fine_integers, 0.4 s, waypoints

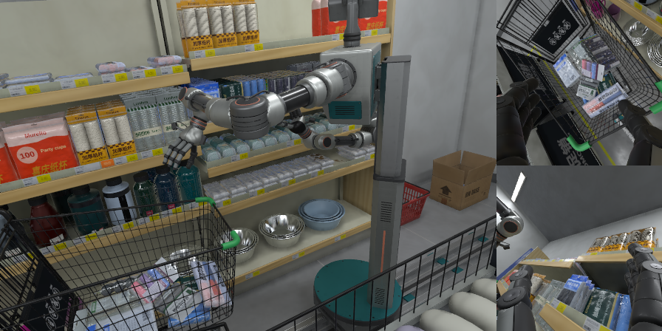R 347 9 1186, 48 42 77, -9 -85 52, 126, tips 0 -75 145, 23 74 147, 0 74 147, -23 74 147. L 568 513 1104, 33 46 -82, 12 -88 -45, 110, tips 0 65 145, 23 -63 147, 0 -63 147, -23 -63 147. Base. Camera -162 1371 1518, 43 -82 -38, -90 -43 -10
34705,921,118629,6667,7363,27509,12610,0,-7539,14505,2303,7371,14671,0,7371,14671,-2303,7372,14671,56841,51254,110392,-26117,-436,-4881,10992,0,6462,14453,2303,-6301,14708,0,-6300,14682,-2303,-6297,14710,0,0,0

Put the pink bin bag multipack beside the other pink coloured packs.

34661,793,118642,6663,7351,27515,12610,0,-7528,14510,2303,7360,14675,0,7360,14675,-2303,7360,14675,56799,51141,110473,-26099,-435,-4888,11040,0,6515,14495,2303,-6336,14700,0,-6336,14674,-2303,-6335,14702,4236,5206,-58
